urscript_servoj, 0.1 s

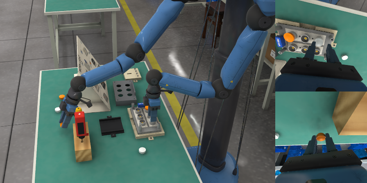R joints 10 38 44 -3 -57 6, 724 -344 52, 41 -12 -91, 27 96 0, 31. L joints -43 11 96 0 -107 12, 389 -69 83, 0 0 -100, 51 86 0, 38. Torso joints 733. Base. Camera 1314 828 1089, -56 -61 -56, -74 67 1
servoj([0.1832, 0.6656, 0.7700, -0.0477, -1.0006, 0.1098]) # right
rq_move(172) # right
servoj([-0.7447, 0.1924, 1.6776, -0.0012, -1.8684, 0.2105]) # left
rq_move(153) # left
set_torso([0.733])
set_base([0.000, 0.000, 0.0000])

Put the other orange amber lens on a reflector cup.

servoj([0.1670, 0.5642, 1.0459, -0.0589, -1.1767, 0.1373]) # right
rq_move(180) # right
servoj([-0.6746, 0.2193, 1.6531, -0.0014, -1.8719, 0.1408]) # left
rq_move(131) # left
set_base([0.000, 0.000, 0.0001])
